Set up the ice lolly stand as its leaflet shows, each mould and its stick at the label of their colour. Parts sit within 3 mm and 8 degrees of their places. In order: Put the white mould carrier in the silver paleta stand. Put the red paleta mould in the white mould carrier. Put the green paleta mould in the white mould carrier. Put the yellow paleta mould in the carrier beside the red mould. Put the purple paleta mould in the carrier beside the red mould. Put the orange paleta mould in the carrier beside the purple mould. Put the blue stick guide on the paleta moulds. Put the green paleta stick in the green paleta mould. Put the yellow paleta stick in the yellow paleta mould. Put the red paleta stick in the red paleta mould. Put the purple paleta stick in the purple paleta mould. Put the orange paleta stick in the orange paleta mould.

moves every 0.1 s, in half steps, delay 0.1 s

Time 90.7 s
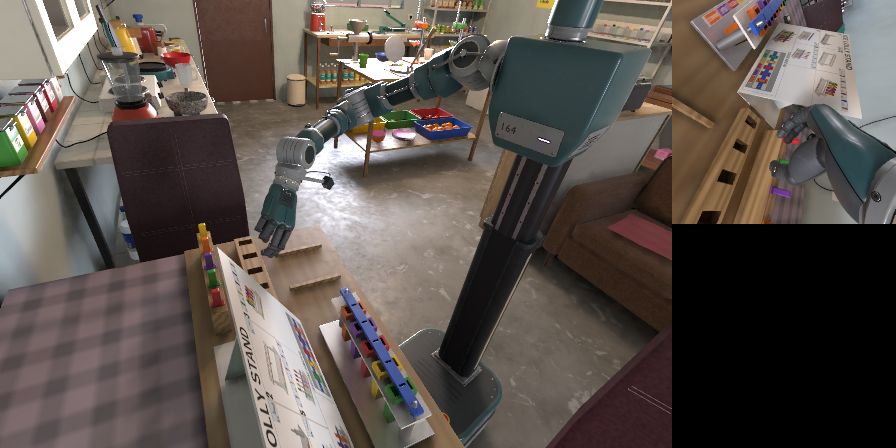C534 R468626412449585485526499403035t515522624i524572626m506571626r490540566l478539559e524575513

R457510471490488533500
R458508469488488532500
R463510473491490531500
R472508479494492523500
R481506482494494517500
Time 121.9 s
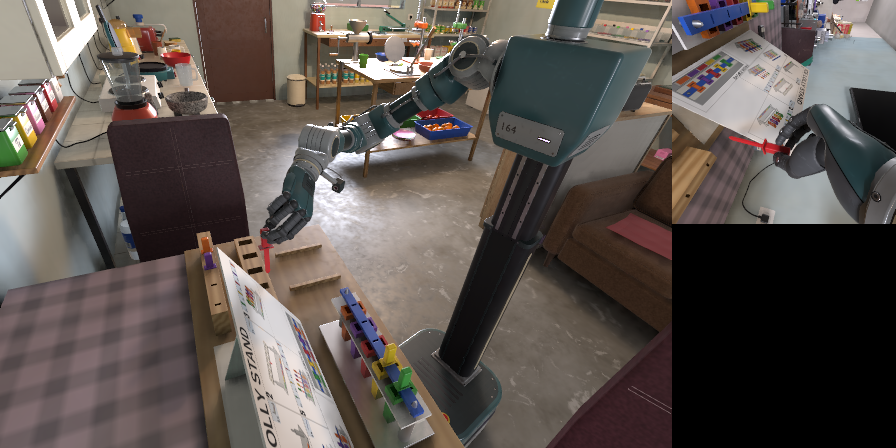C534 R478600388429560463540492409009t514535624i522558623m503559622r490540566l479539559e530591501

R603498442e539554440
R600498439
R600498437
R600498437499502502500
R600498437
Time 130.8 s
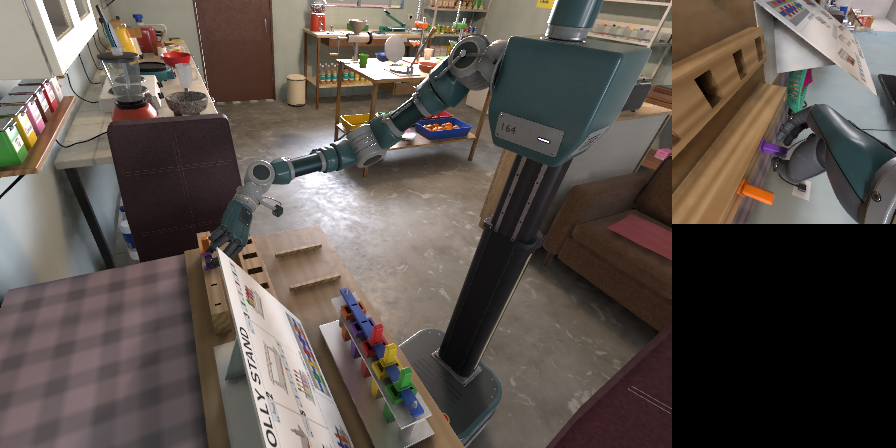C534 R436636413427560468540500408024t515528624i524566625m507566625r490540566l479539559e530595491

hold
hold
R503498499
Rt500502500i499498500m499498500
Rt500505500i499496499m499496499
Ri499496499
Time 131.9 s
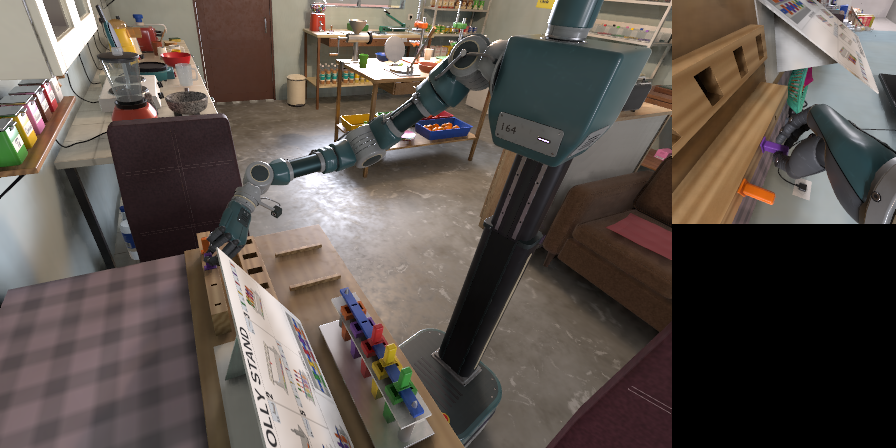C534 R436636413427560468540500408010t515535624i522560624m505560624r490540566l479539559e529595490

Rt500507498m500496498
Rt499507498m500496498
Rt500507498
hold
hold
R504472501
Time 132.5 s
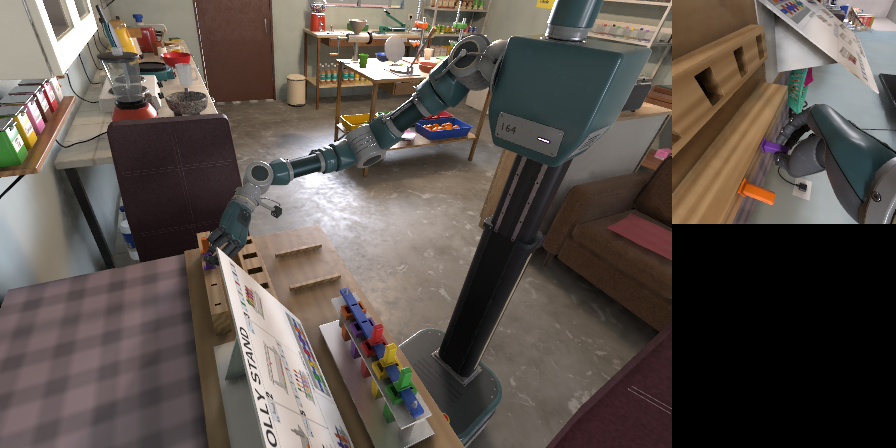C534 R436636413427560468540500408008t515536624i521559624m504559623r490540566l479539559e529595490

R504444501
R502412501
R504398500
R513388494
R531392486
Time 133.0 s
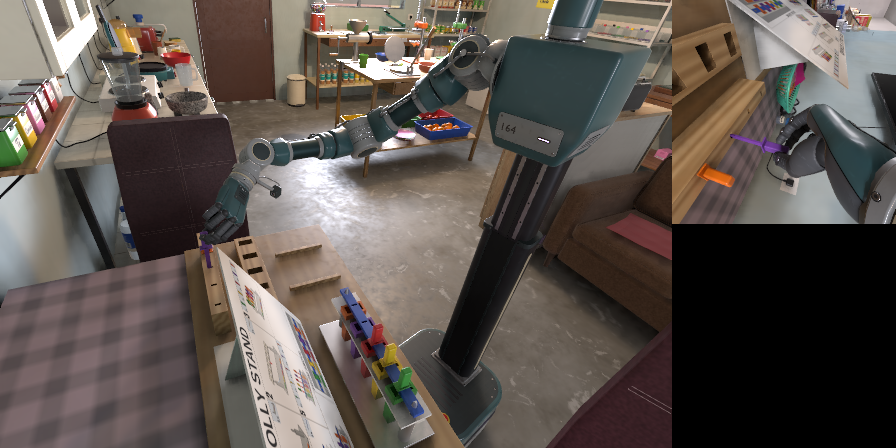C534 R436618413427560468540500408008t515536624i521559624m504559623r490540566l479539559e527590496

R558412470
R584438459
R600464450
R605476447e521522501
R606488444
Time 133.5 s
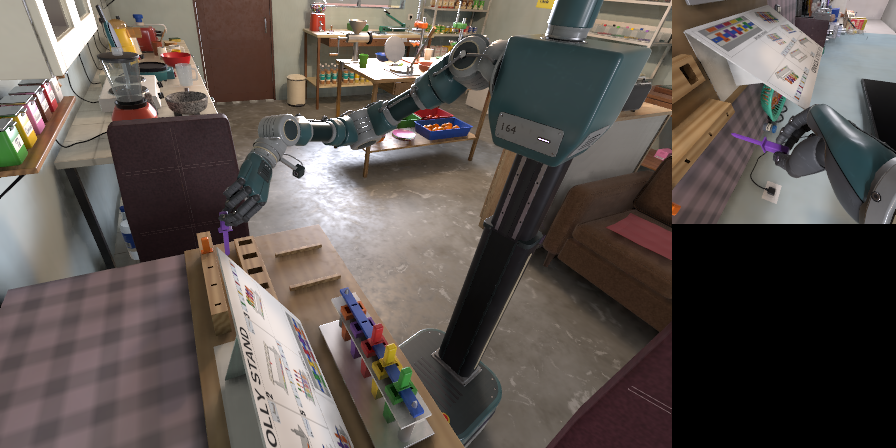C534 R454601404427560468540500408008t515536624i521559624m504559622r490540566l479539559e527587502

R606494444
R608498444
R608496444
R608498446e536544460
R606498445
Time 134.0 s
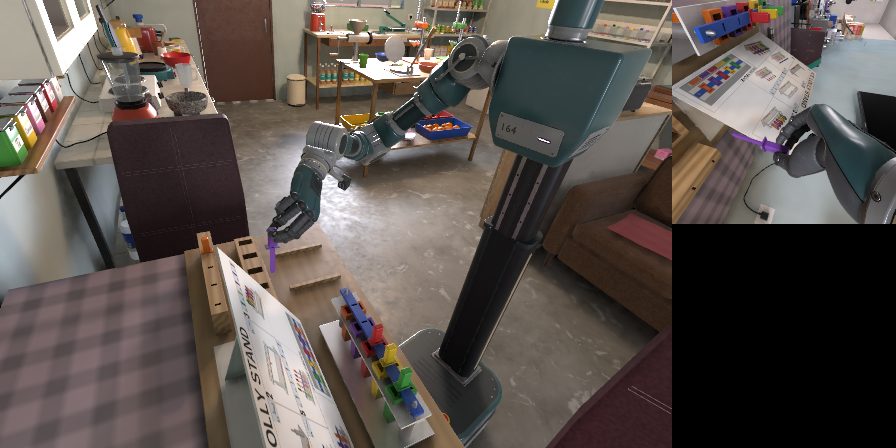C534 R481600390427560468540500408008t515536624i521559624m504559622r490540566l479539559e534596498

R608498446
R608498446
R608498446
R606498445e552540434
R601504446e557536438
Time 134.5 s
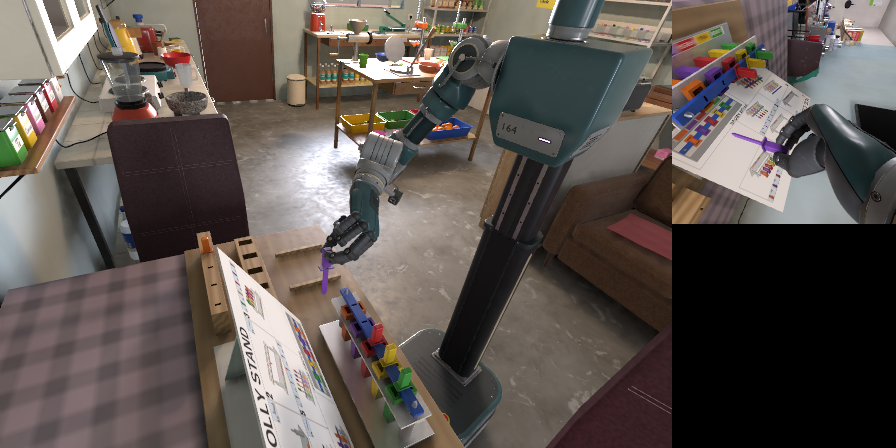C534 R508600376427560468540500409008t515536624i521559624m504559622r490540566l479539559e544606484

R593514451
R568526466
R541532481
R518524492
R507510498
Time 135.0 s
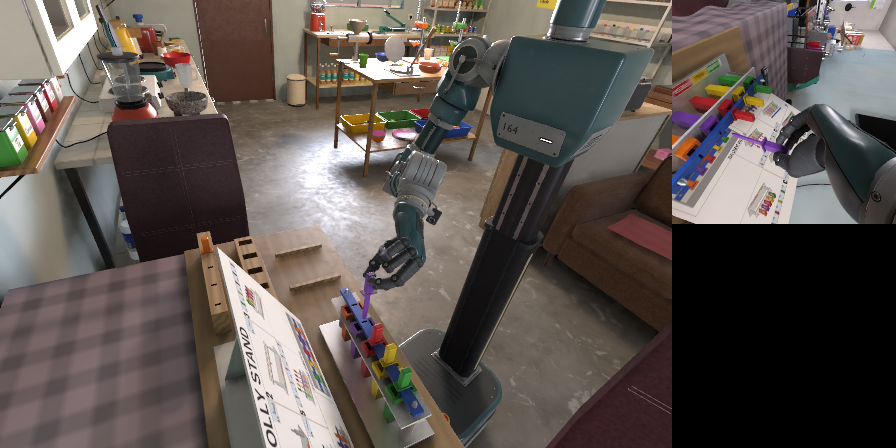C534 R525605367427560468540500409008t515536624i521559624m504559622r490540566l479539559e557613474

hold
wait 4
R500500500
R500500500500502500500
hold
R504500500
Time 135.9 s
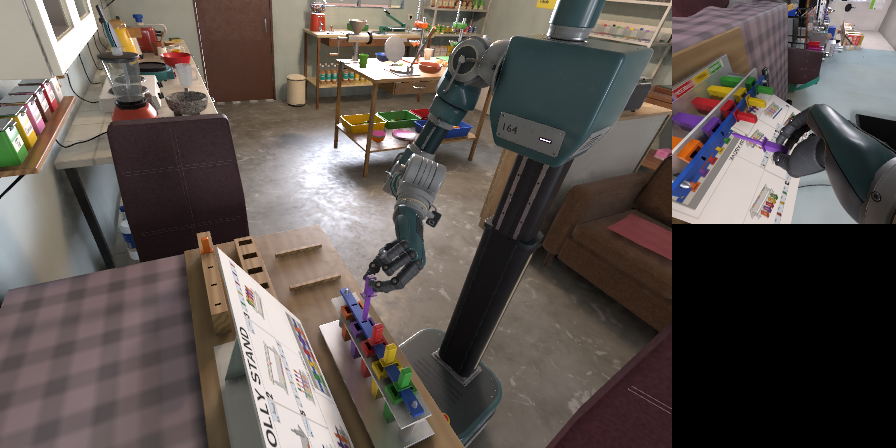C534 R525606367427560468540500408008t515536624i521559624m504559622r490540566l479539559e557613474

hold
R504500500502500501500
R504500500504500500500
R504502500510500497500
R503502499511502498500
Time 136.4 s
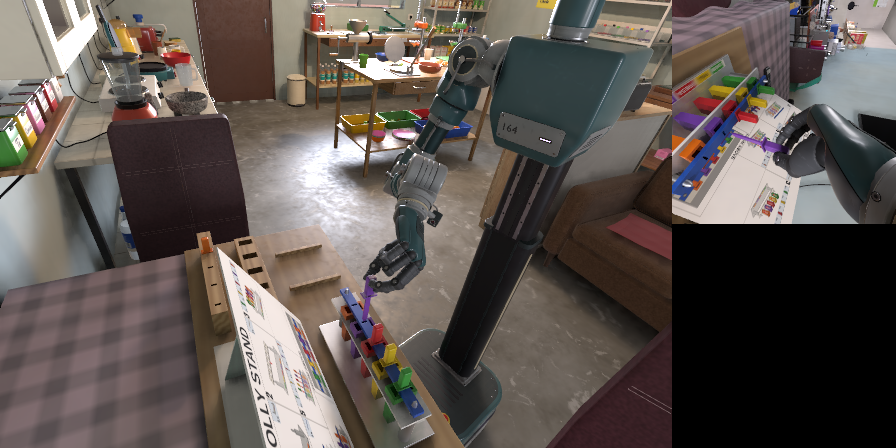C534 R525606367427561469540501408008t515536624i521559624m504559622r490540566l479539559e557613474

R503504499509502499500
R504508500
R504514500
R504516500
R503514499
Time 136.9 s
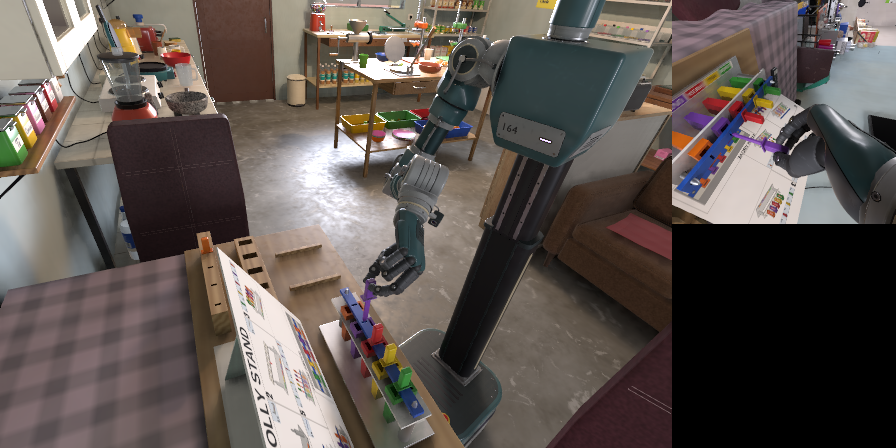C534 R525608367427563473539506408008t515536624i521559624m504559622r490540566l479539559e557613472

R503508499
hold
hold
hold
R502510501501500498500
R500524500
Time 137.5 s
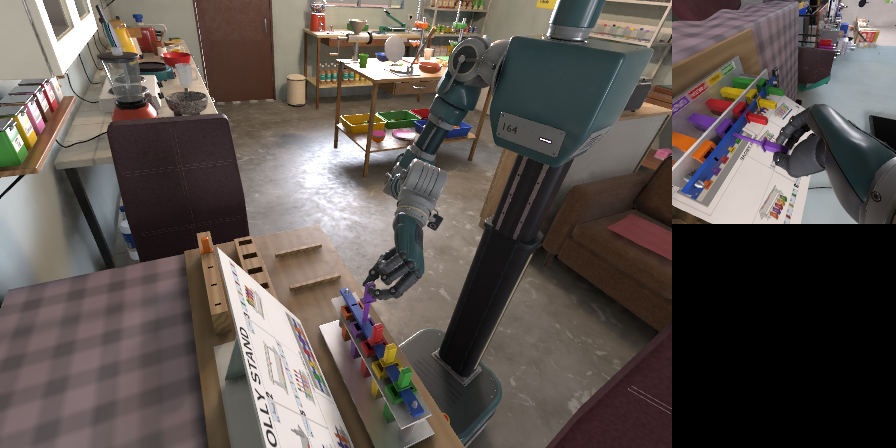C534 R525610367428563473539506408008t515536624i521559624m504559622r490540566l479539559e557613473

R502542501
R504550500
R504550500
R503540499
R503532499
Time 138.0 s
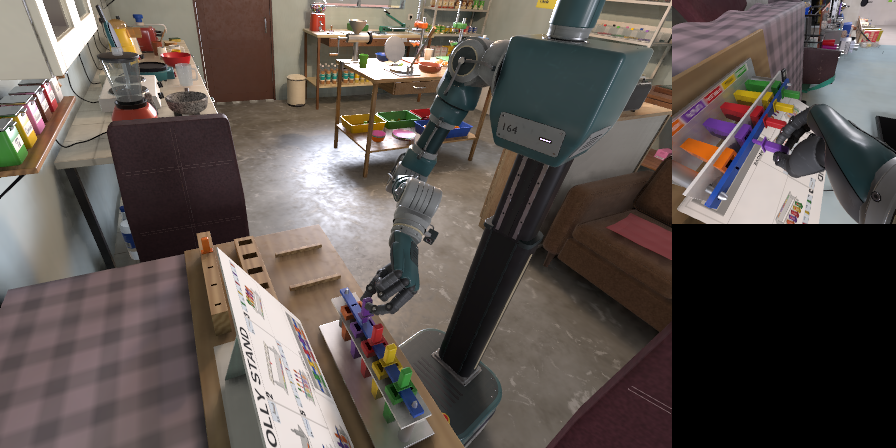C534 R525621367428564473539506408008t515536624i521559624m504559622r490540566l479539559e560614476

R503522499
R503510499
hold
R502500501
hold
Rt500505499m500497499
Rt500502500i500499500m500499500
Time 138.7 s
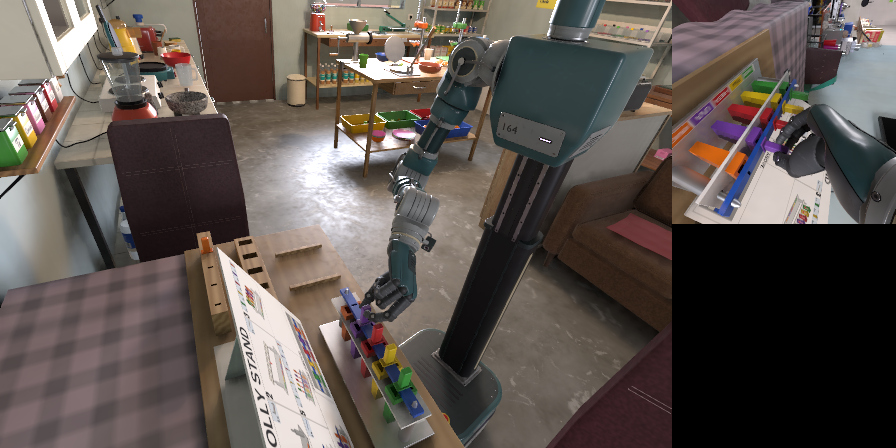C534 R525625367428564473539506408008t515536624i521559624m504559622r490540566l479539559e561614478

Rt500499500i500501500m500501500
Ri500502500m500502500
Rt500498500i500502500m500502500
Rt500499500
R506496500
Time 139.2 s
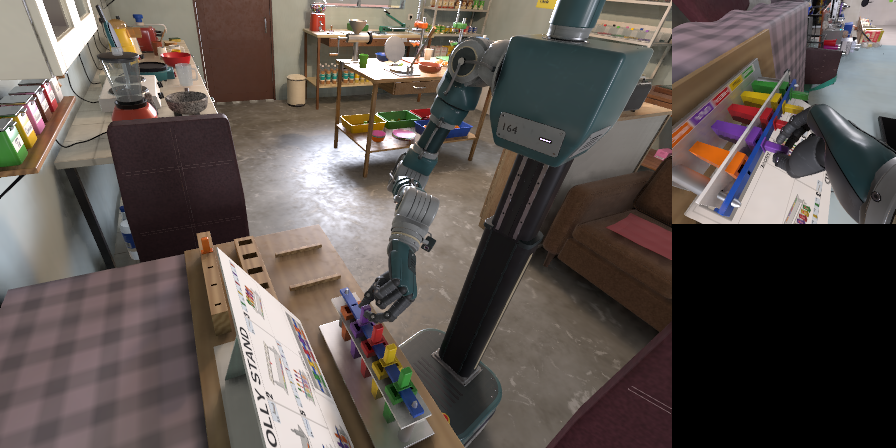C534 R525625367428564473539506408011t515534624i521561624m504560623r490540566l479539559e561614478

R521484506i500499500
R537468514t500496500i501499501m501501501e520506503
R552448526501500498500i501501501m501502502e524506505
R550438538501500496500i502502501m502502502e516504508
R510444553503500491500i501503501m501502501
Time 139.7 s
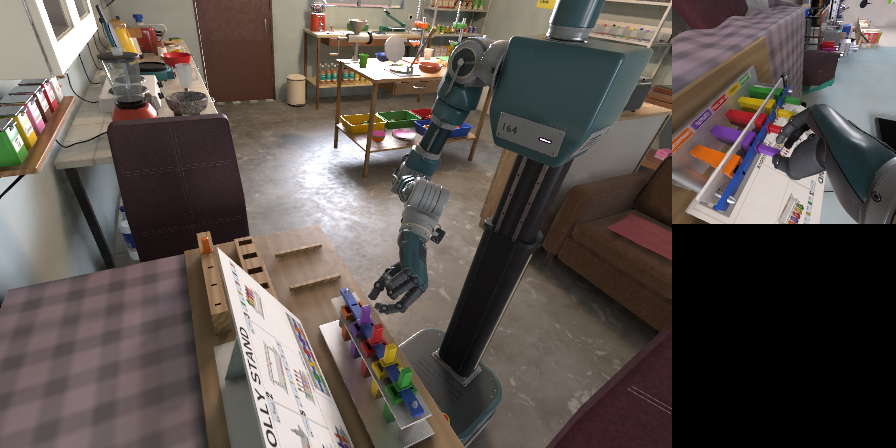C534 R531619370428565473539506408016t515531624i522561625m505562624r490540566l479539559e564615479

R460460566506500485500
R421478569506500483500
R408492564507500481500m501501500
R404500558506500483500e441464549
R403504554506500485500
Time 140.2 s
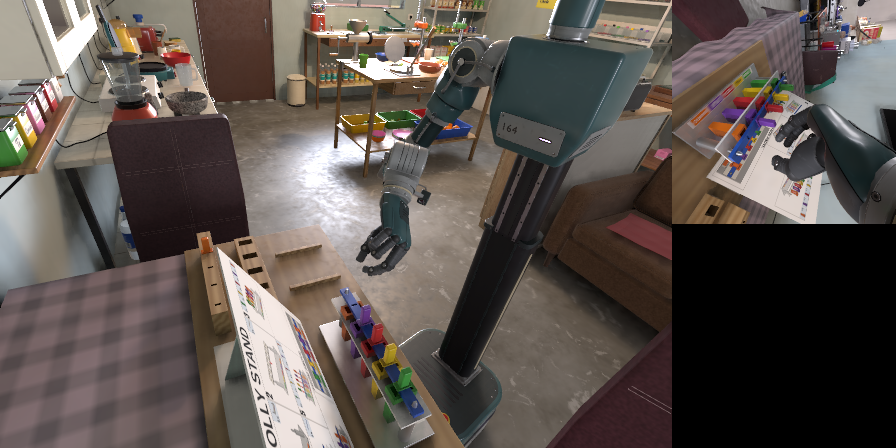C534 R524611384436573475540504408019t515530624i523564626m506564625r490540566l479539559e553610489

R404504552504500489500
R403504554501502492500
R405506554e471466543
R405508554e477468538
R407506555499500502500e481470534
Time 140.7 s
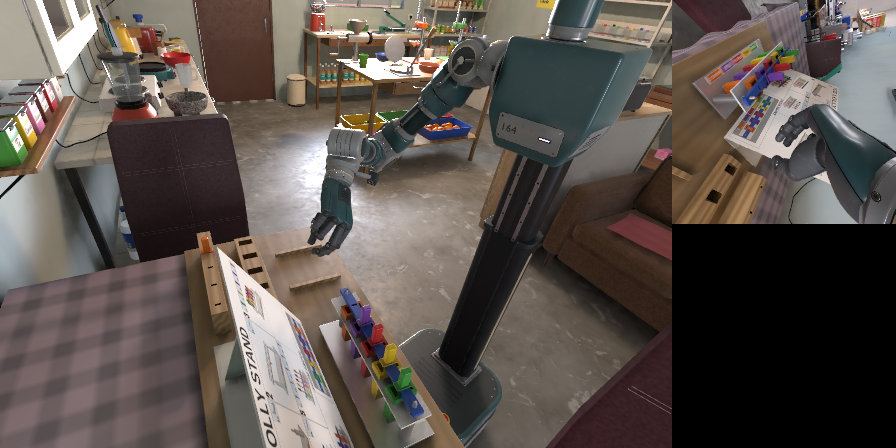C534 R496612400445580478540502408020t515530624i523564626m507565625r490540566l479539559e542601500

R406506557496500505500e484472532
R407508555495500509500e489478530
R407508555493500512500e491482524
R409508556492500516500e496484518
R409510556491500518500e498490512
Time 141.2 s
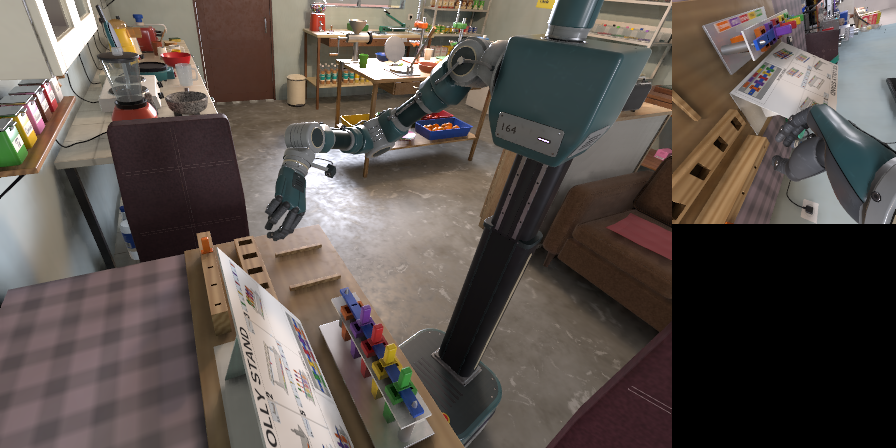C534 R470614414441576475540501408020t515530624i523564626m507565625r490540566l479539559e538594507

R409516556491500518500
R411522555491500518500
R417532550491502518500
R432542541492502516500
R458548527496500511500
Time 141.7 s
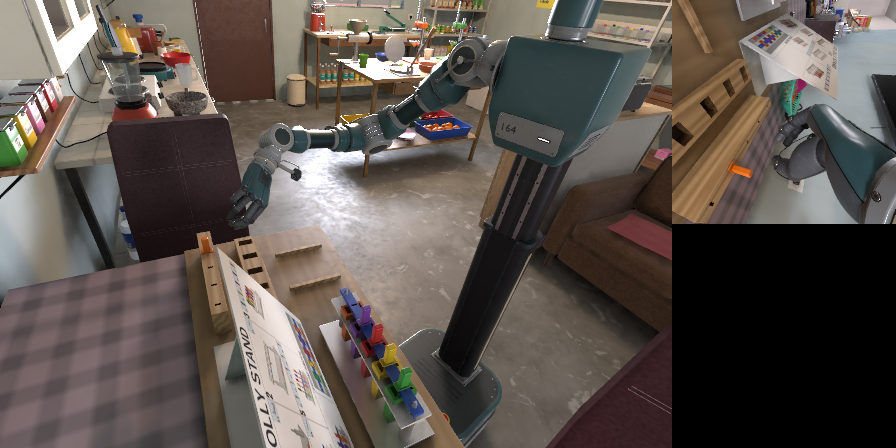C534 R446619428430564469539499408020t515530624i523564626m507565625r490540566l479539559e537593508

R482546513
R497526503
R502508501
Rt500499500
hold
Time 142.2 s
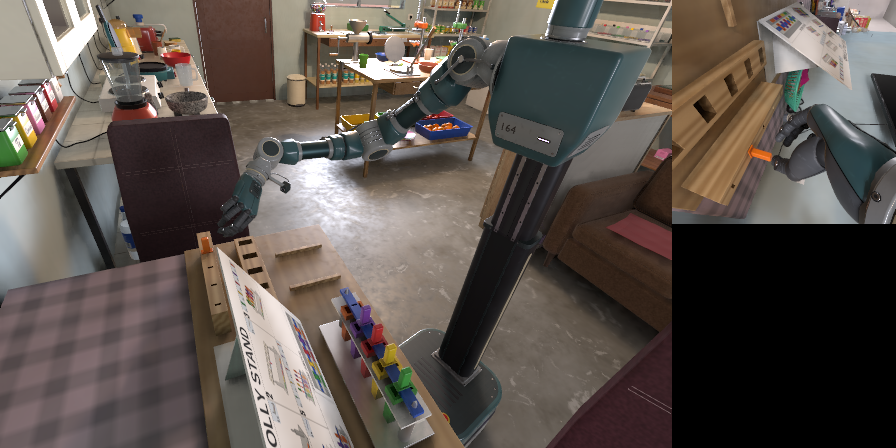C534 R440628432427560468540499408020t515530624i523564626m507565625r490540566l479539559e537595503

hold
hold
R503496499
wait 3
R490508492t501498500i500502500m500502500
R477520487
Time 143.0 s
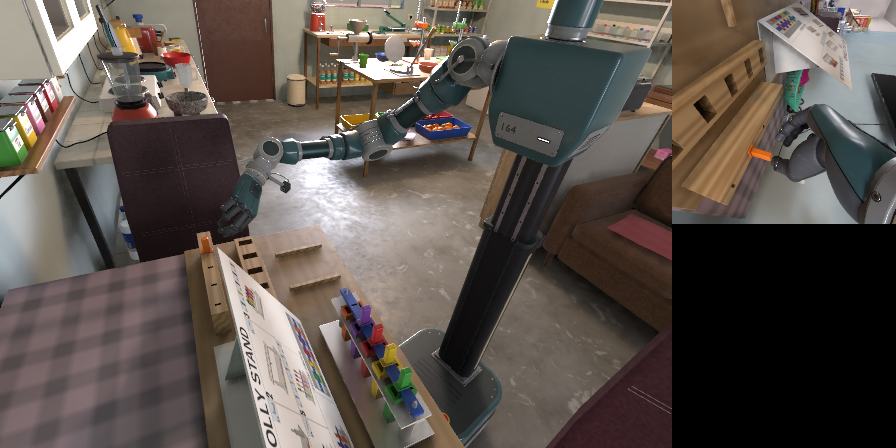C534 R440628432427560468539499408021t514529624i523564626m507565625r490540566l479539559e537595504

R468528482
R466530481
R470526484
R477520487
R488510493
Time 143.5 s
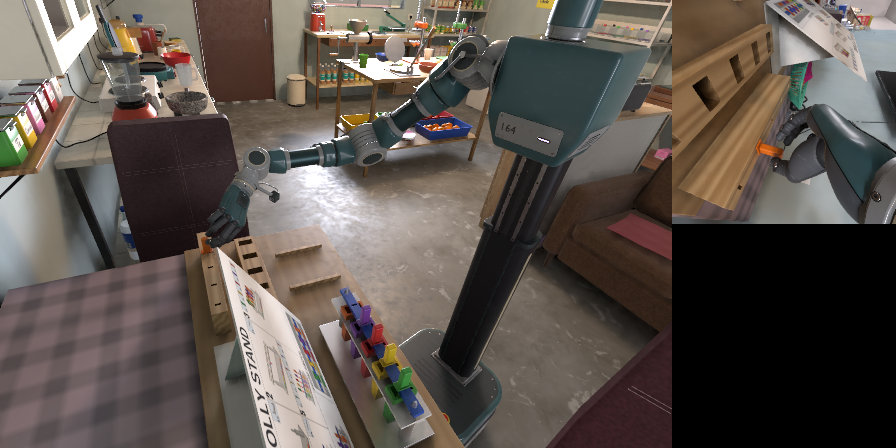C534 R431635428427561468540499408025t515527624i523566626m507567625r490540566l479539559e531595493

hold
hold
hold
hold
Rt499503500i499498500m499498500
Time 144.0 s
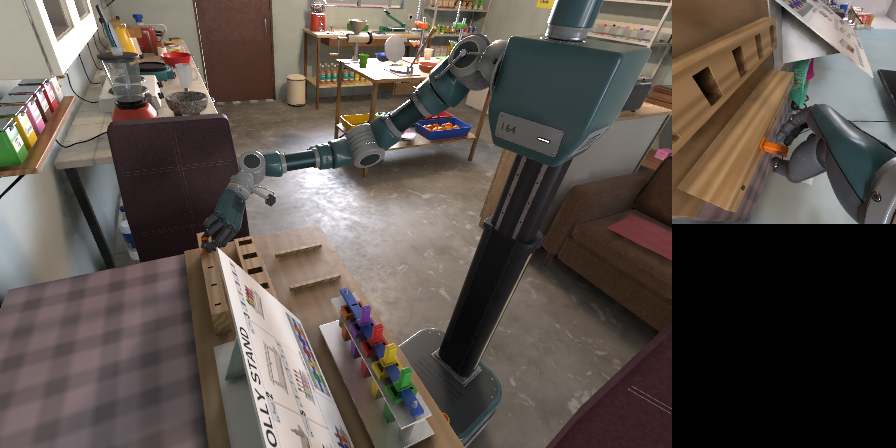C534 R429636427427560468540499408025t515527624i523566626m507567625r490540566l479539559e529594490

Rt500505500i499496499m499496499
Rt500505500
Rt501506499i499496499m499496499
Rt501507499i499496499m499496499
Rt501506499m499496499
Rt500506499i500496499m499496498
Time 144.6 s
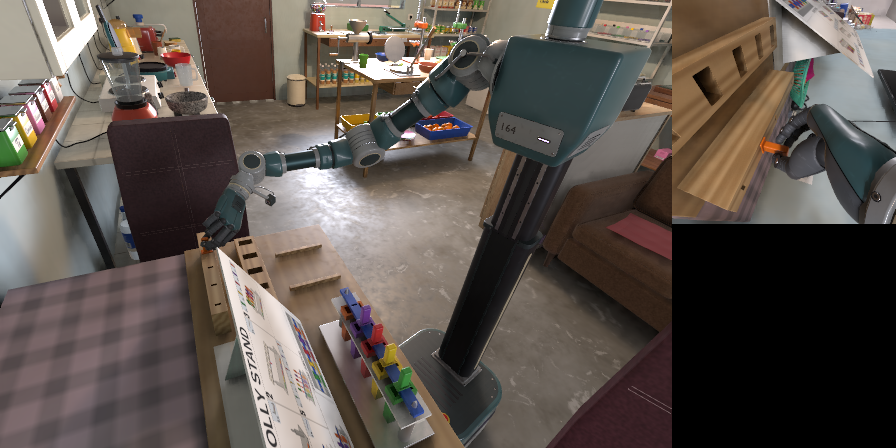C534 R429636427427560468540499408014t516533624i522561625m505562624r490540566l479539559e529594490

Rt500507499
Rt499507498m500496498
Rm500496498
hold
Rt500507498
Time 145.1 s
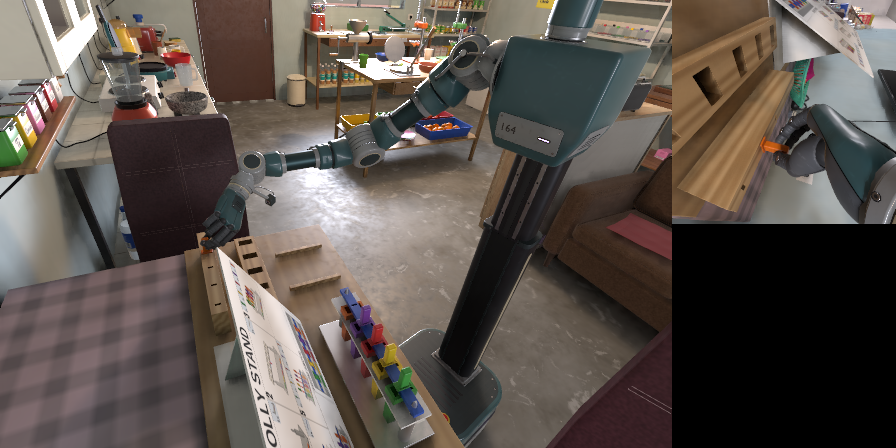C534 R429636427427561468540499408008t515536624i522560624m504560623r490540566l479539559e529594491

R503494499
R503474499
R504448500
R504422501
R504404500
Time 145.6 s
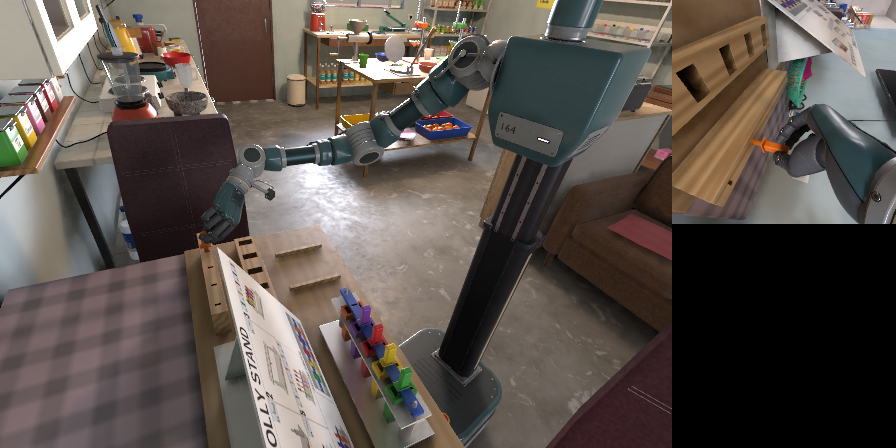C534 R429630427427561468539500408008t515536624i522560624m504560623r490540566l479539559e529594492

R508394496
R521394491
R547412477
R572432463
R590456452
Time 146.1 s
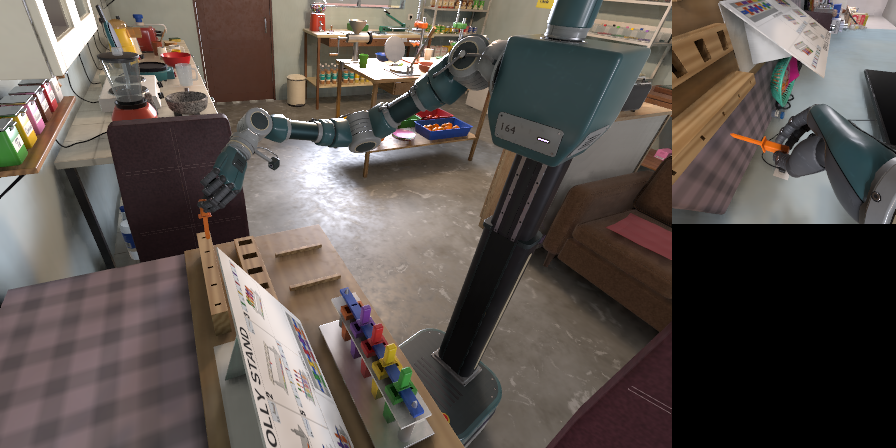C534 R433607425427560468539500408008t515536624i522560624m504559623r490540566l479539559e527588501

R596470448
R599484445
R599490445
R601496446
R601498448e531530490
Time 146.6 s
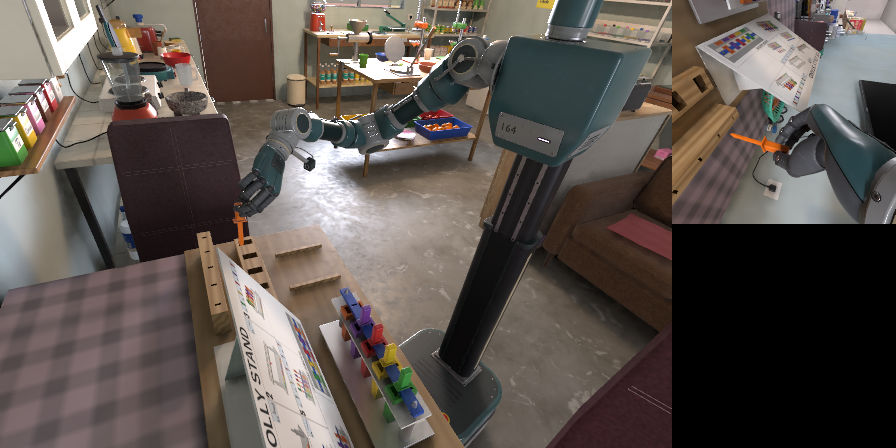C534 R459600411427560468539499408008t515536624i522560624m504559623r490540566l479539559e534592506

R601498446e533536480
R599496445e532536476
R601498446e532536471
R599498447e534538466
R601498448e536538460
